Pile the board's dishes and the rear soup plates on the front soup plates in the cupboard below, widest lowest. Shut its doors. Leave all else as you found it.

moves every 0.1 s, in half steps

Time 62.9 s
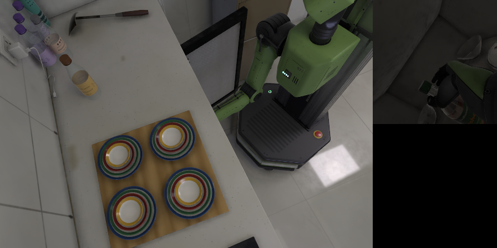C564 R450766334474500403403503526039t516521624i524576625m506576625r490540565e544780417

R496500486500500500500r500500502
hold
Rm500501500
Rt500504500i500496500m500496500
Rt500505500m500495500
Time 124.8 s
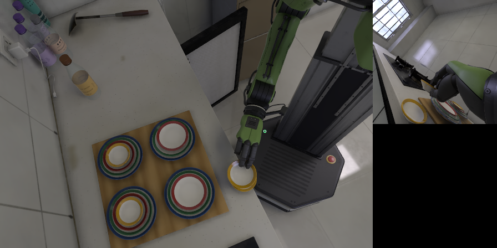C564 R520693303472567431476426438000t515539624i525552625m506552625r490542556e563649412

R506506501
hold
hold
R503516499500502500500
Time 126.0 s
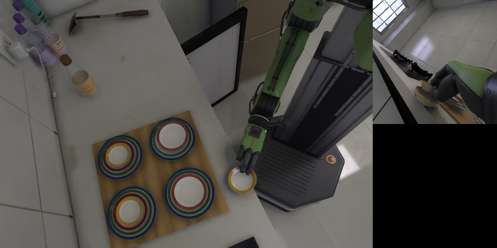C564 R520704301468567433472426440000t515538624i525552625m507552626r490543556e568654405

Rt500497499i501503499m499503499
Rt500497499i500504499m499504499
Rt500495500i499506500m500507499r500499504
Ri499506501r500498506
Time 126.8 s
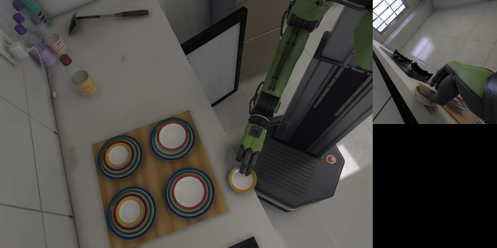C564 R520704301468567433472426440017t515529624i524561625m506561625r490541564e568654405

hold
Rt501497500i500505500m500505500
R505496507t501496500
R509492517500498500500i500504500
R511486525504498498500t500498500
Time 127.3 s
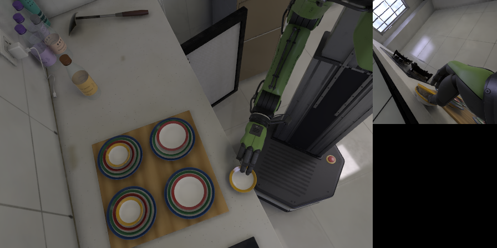C564 R521704303468567433472426439025t516525625i524566626m506566625r490540566e569652406

R509476528507494495500
R497456526512488495500t500502500
R480440519514478496500t500503500
R455452511512470495500
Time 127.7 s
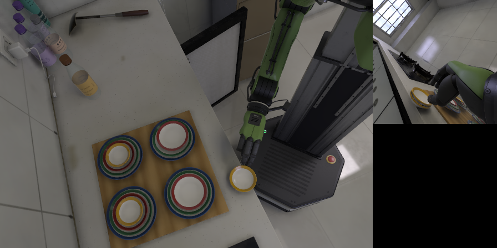C564 R522697308475572435474431433025t516526625i524566626m506566625r490540566e560645417

R427474507509466496500
R404488503507468500500
R394494504507472500500
R392494503507482500500
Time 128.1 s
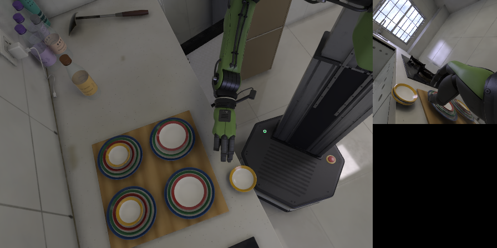C564 R503691310494577437492437423023t516528625i524566626m506566625r490540566e523634420

R392494503507490500500
R392494503506498501500
R392494503506504501500
R394496504507510500500
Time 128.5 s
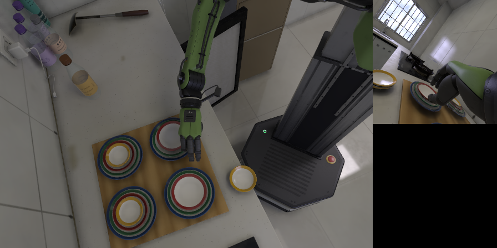C564 R479690311496580441494441420023t516528625i524566626m506566625r490540566e504626414

R394496504507516500500
R394496504507522500500
R395496502507528500500
R395496502507532500500
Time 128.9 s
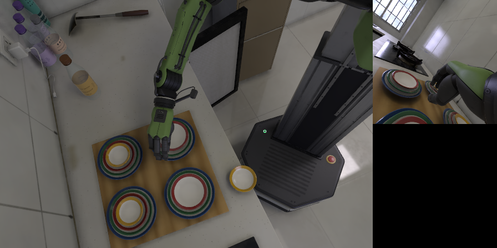C564 R456689312488584446481445419023t516528625i524566626m506566625r490540566e498623409

R395496502507538500500
R395496502508546498500
R398496501506552497500
R401494501505556499500
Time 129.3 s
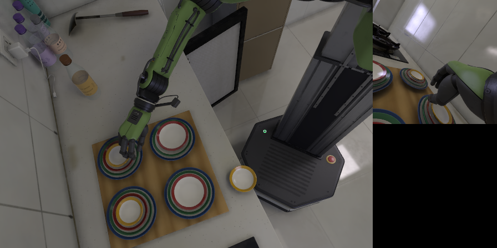C564 R433687313474586457455450426023t516528625i524566626m506566625r490540566e495626403

R408496500505558499500
R424496500504552498500
R441498498504540498500
R467500497503522499500
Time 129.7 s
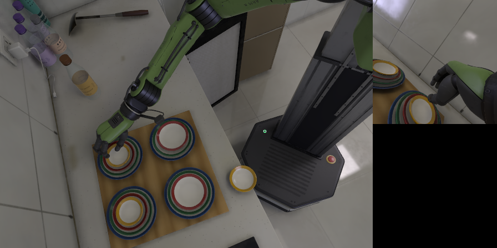C564 R416687314463588471430453446023t516528625i524566626m506566625r490540566e495632395

R489500496500508500500
hold
hold
R488506489500506500500
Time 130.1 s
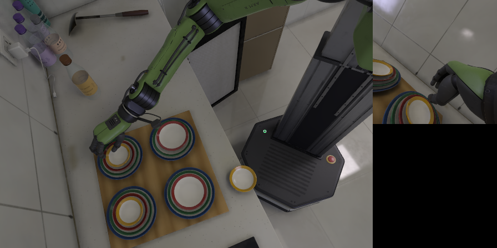C564 R414687314462588472428453449023t516528625i524566626m506566625r490540566e495634393

R477514475500514500500
R465524461500516500500
R458528457502512501500
R460530461502508501500
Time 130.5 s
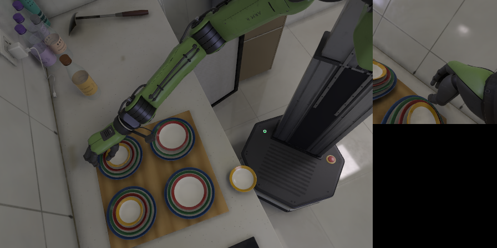C564 R407691307460588476423453456023t516528625i524566626m506566625r490540566e496642379

R470528471
R486526485
R495524497
R503516506500498500500
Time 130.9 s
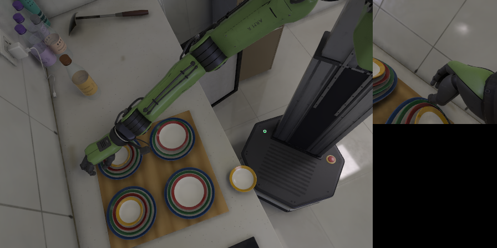C564 R403698303459588477423453457023t516528625i524566626m506566625r490540566e497644368

R509508512
R514504515500496500500
R515504518500496500500
R513506517500496500500t499499500
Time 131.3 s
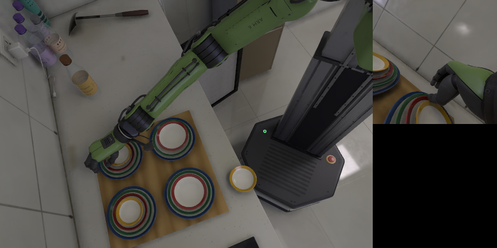C564 R406699306460588476424453455022t516529624i524566626m506566625r490540566e497645373

R513508517500496500500
R516508516500494500500
R514502515t499498500
R507482511
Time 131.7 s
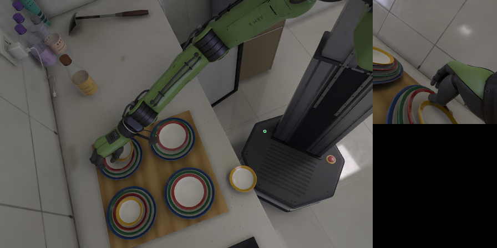C564 R409700309460588475425453453022t515529624i524566626m506566625r490540566e498644378

R505460507499498502500t499498500
R517446519497488505500t500499500
R529444533495476504500
R537460540495462504500t501501500
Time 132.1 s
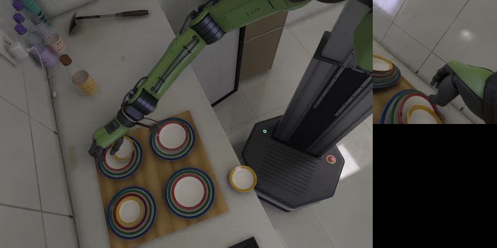C564 R412690314461587470431451447024t514527624i524566626m506566625r490540566e496636391

R539480541495454504500
R536494542496454502500
R534498541496456502500
R535498539496460502500
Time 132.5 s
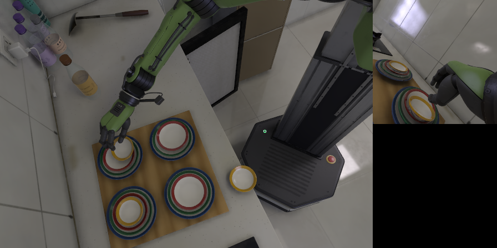C564 R420687322471585456453447429023t515528624i524566626m506566625r490540566e493625401

R533496535497466501500
R521498524497480501500
hold
hold
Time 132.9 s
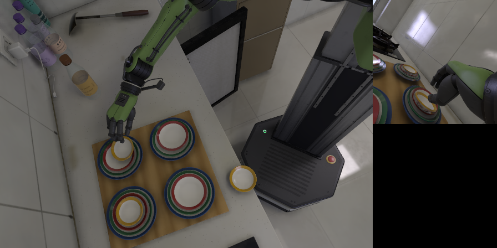C564 R425687327477584450466445424023t515528624i524566626m506566625r490540566e493622404

R499498497
hold
hold
R501520514495500501500
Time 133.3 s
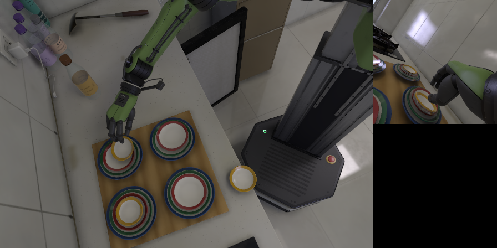C564 R425687327477584450466445424023t515528624i524566626m506566625r490540566e493622404

R503538527488502505500
R501550522488506505500
R496548507493512505500
R495540493496514502500
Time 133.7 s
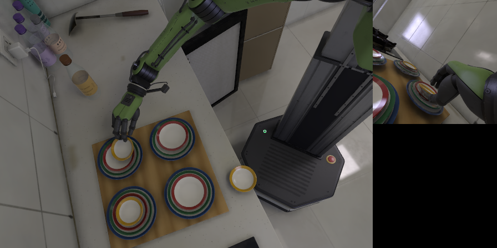C564 R424696330472579445464439430023t515528624i524566626m506566625r490540566e498632400

R494530483500514500500
R496516486
R499506495500504500500
hold
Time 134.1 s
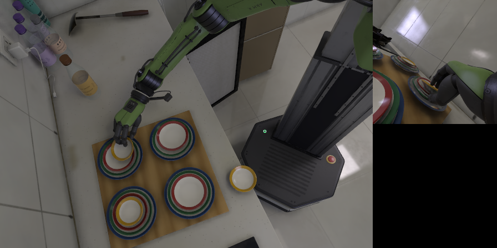C564 R423700328468579447459438432023t515528624i524566626m506566625r490540566e500637396

R500500500500500500500i500495500m500496500
Ri500494500
Ri500494500m500496500
Ri500494500m500496500
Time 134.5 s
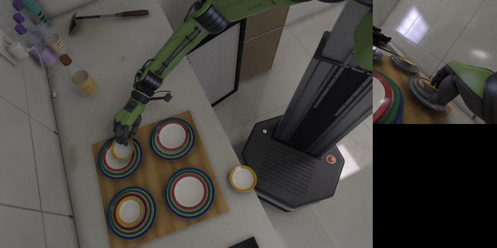C564 R423700328468579447459439432019t515528624i524561626m506562625r490540566e500637396

Ri500494500m500496500
Ri500494499m500496500
Ri500493499m500495500
Rm500496500
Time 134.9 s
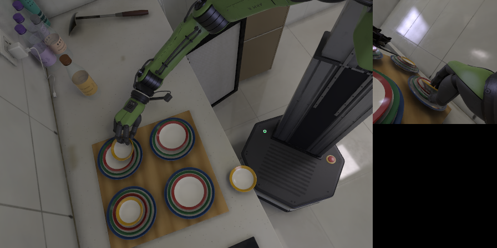C564 R423700328469579447459438432013t515528624i524554625m506558625r490540566e500637396

Ri500498500m500495500
Ri499501500m500495500
Rt500502500i499500500m500498500
Rt500510498i498495498m500498498r500500499
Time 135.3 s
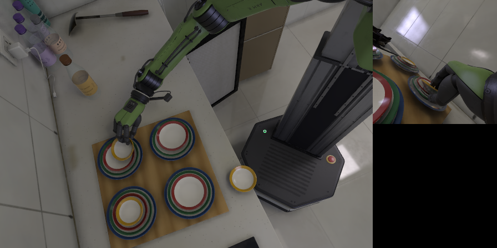C564 R423700328469579447459438432010t515527624i524553625m507553625r490540566e500637396

Rt502522493i497489496m499493495r500500497
Rt502526491i497488495m499491495
Rt502518493m499493496r500500497
Rt502519493i498489495m499491496r500500497
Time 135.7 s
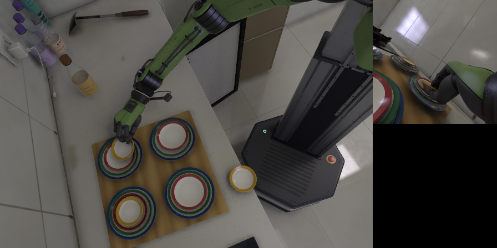C564 R423700328469579447459438432000t515536623i522549624m506551623r490540563e499637396

Rt502520492i497488495
Rt502522492i497487495m499490495r500500497
Rt503524490i497486494m499489494r500501497
Rt503525490i498485493
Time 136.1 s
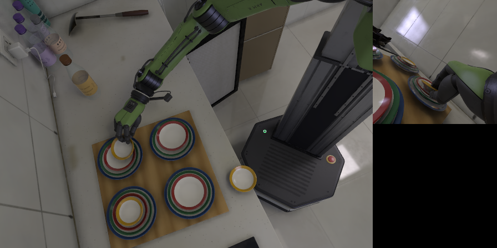C564 R423700328468579447459438432000t515536623i522549625m505550623r490541559e500637396

Rt503526489i497484493m500488494r500501498
Rt503527488r500501499
Rt503529487m499487493r500501499
Rt504530486i496484492m501487492r500501499
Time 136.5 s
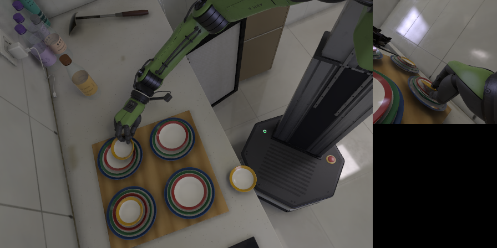C564 R423700328468579447459438432000t515535623i522548625m503549624r490542557e499637396

Rt504531485
hold
R502500501
hold
hold
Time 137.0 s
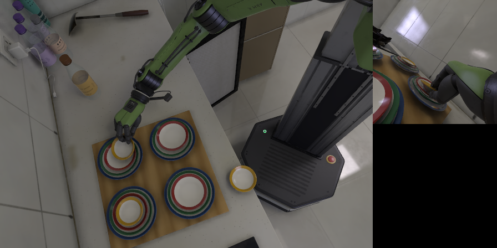C564 R423700328469579447459438432000t515535623i523548625m505549624r490543556e500637396

R500480500493490505500
R504458500486480508500
R516454496481476510500
R535462490482474508500
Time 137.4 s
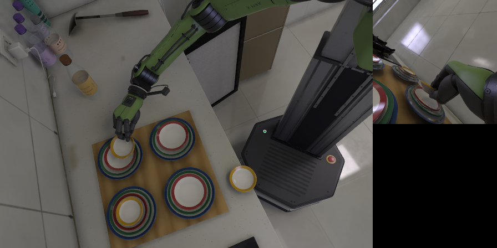C564 R426693327473571435472429435000t515535623i523547625m505549624r490543556e498635396

R564476481485470505500
R585486477492470502500
R596496474497472501500
R600500474500474500500
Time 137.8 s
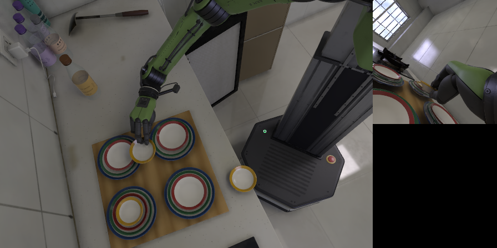C564 R444690322486567427488426434000t515535623i523547625m505549624r490543556e500634401

R602502475500478500500
R602500475498480499500
R600500474498484499500
R603500474500488500500
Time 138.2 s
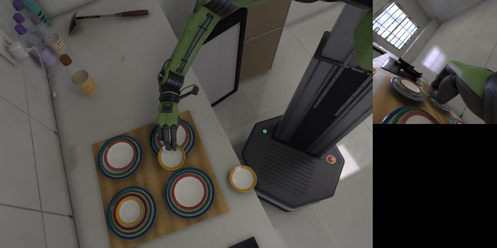C564 R467691316496567426496426433000t515535623i523547625m505549624r490543556e505633408

R603500474500492500500
R602500475
R602500475500500500500
R604500475500506500500
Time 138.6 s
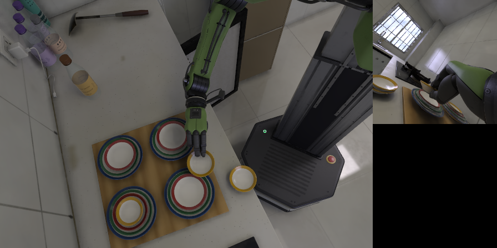C564 R489691311496567426497426433000t515535623i523547625m505549624r490543556e514635414

R605500473500514500500
R604500475500520500500
R602498475500526500500t503531486i495483492r500501499
R594498478498532499500
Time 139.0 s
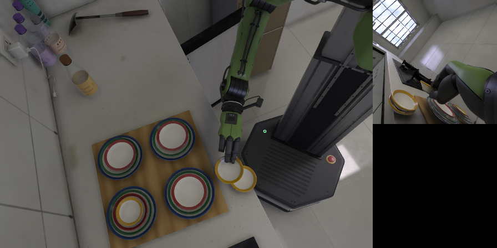C564 R508691306485567427488426434000t515535623i523547625m505549624r490543556e538644417

R577498482498530499500
R558498487501526498500
R532500493501514498500
hold
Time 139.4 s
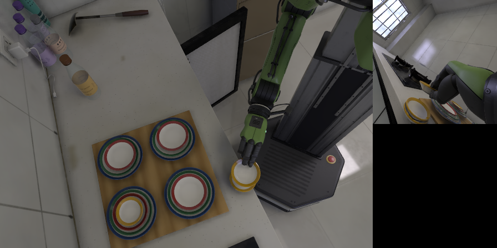C564 R521691303472567431475426438000t515535624i523546624m505549624r490544555e564648413

R497500501500500500500
hold
hold
R503516499500502500500
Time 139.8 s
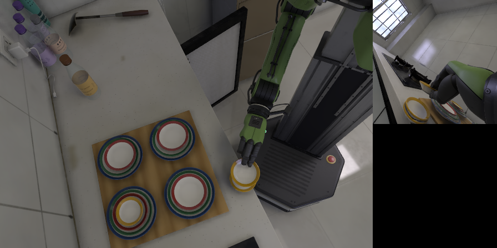C564 R520691303472567431475426438000t515535624i523546624m505549624r490544555e564648413

R502532497500506500500
R501538494498506499500
R500538493498506499500
R500534493500504500500
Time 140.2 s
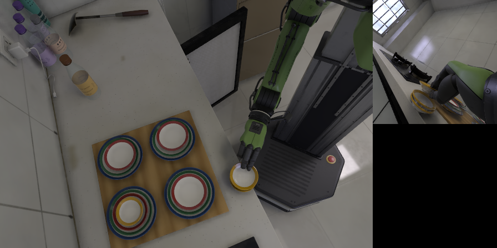C564 R520700302469567432472425440000t515535624i523546624m505549624r490544555e568651408

R498524492t502525490i496488494m500490494
R499514495500502500500t501509497i499496498m500496498
Rt500499500i500501500m500501500
Rt500498500i499502501m502502500
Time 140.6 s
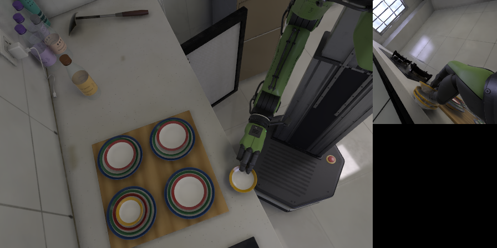C564 R520702301468567433471425440001t515533624i523548625m505550625r490544555e568653405

Rt500497500i500503501m501503500
Rt500497499i500503500m500504499
Rt500496500i500512501m501509501r500498504
Ri501514501r500497506
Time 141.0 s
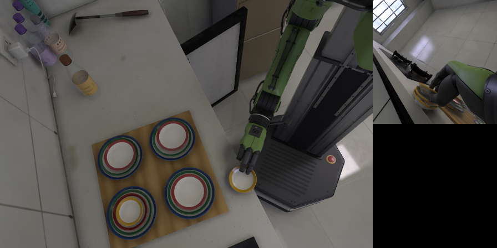C564 R520702301468567433471425440009t514529624i523552625m505555624r490543556e568653405

Rt501498501i500509500m501506501r500498507
Rr500499506
Rr500500505
Rt501501500
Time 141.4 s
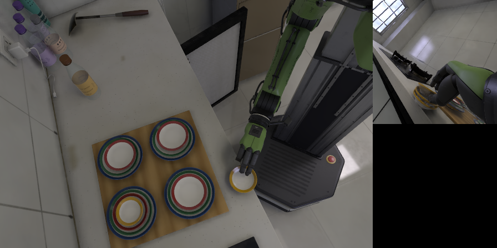C564 R520702301468567433471425440019t515527625i523561625m506561625r490541565e568653405

Rt500502500
hold
Rt500502500
Rt500502500
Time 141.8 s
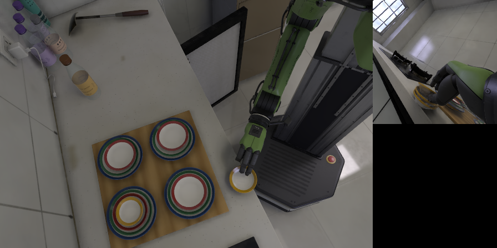C564 R520702301468567433471425440018t515528625i523561625m506561625r490541566e568653405

R498500499
hold
hold
hold
R504496509t500496499i500505500m500505500
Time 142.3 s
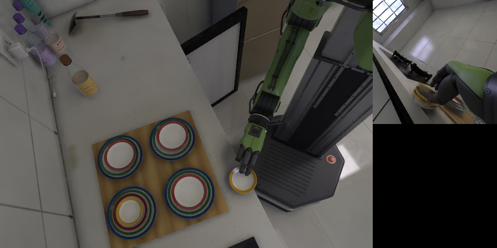C564 R520702301468567433471425440017t515529625i523561625m506561625r490541566e568653405

R511492518502498501500t500495499
R511484525505496499500
R507472527509492496500t500498500
R490450522513484494500t500501500
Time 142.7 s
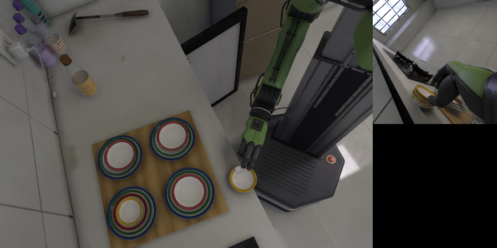C564 R522699306471570434473428436026t515524624i523566625m506566625r490541566e567649412

R469438505513476494500t500504500
R441454482512478495500
R414478465511486497500
R401492455508496498500
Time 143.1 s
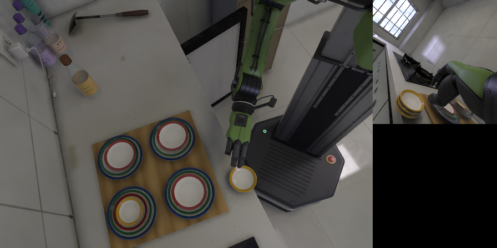C564 R510690304484576438480436426023t515528624i523566625m506566625r490541566e541644417

R401496455507506500500
R403496456507514500500
R403496456505518499500
R401496455506524497500
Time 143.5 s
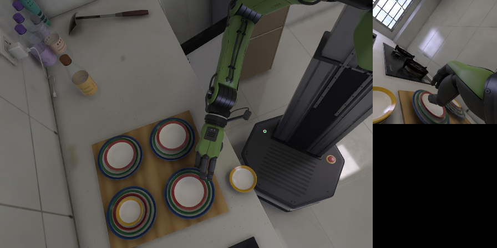C564 R489689295480580443473440425023t515528624i523566625m506566625r490541566e525646408

R401498455508528498500
R404498454508528498500
R405496452506530497500
R402496453506530497500
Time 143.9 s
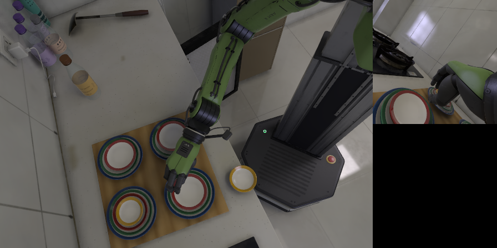C564 R467688286471583452456445429023t515528624i523566625m506566625r490541566e518652394

R402496453506528497500
R401496452506528497500
R399494451505526496500
R401494455505524496500
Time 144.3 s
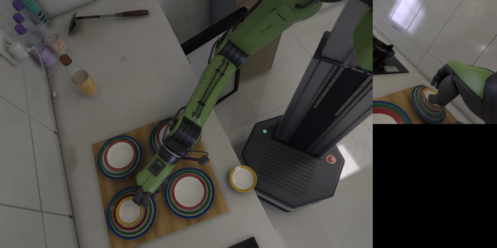C564 R449688277466586462443449436023t515528624i523566625m506566625r490541566e512655374

R406494460505522496500
R422494467505516496500
R442494476504512498500
R468496488
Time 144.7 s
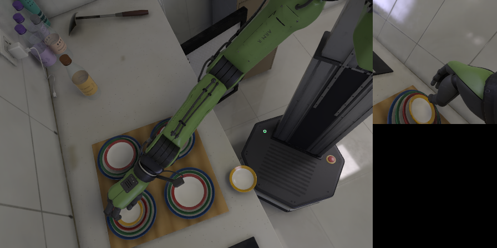C564 R430687269464588470432453444023t515528624i523566625m506566625r490541566e507653357

hold
hold
R499498502
hold
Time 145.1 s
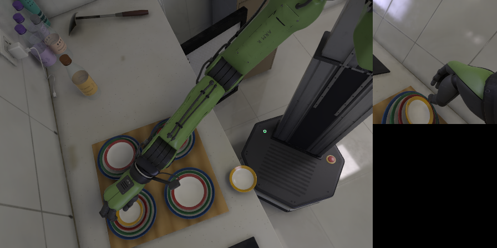C564 R429687269464588470431453444023t515528624i523566625m506566625r490541566e506652356

hold
R488508489
R476516477
R465522464500502500500
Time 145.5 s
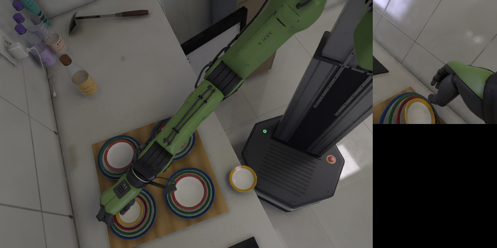C564 R425689265463588470431453445023t515528624i523566625m506566625r490541566e505652352

R458526460
R461528464
R469530473
R485528487
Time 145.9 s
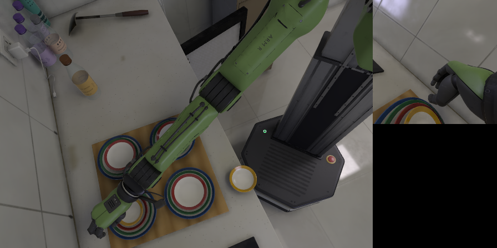C564 R418695258463588471431453445023t515528624i523566625m506566625r490541566e502646337

R497526498
R506518506
R512508511500498500500
R514506515
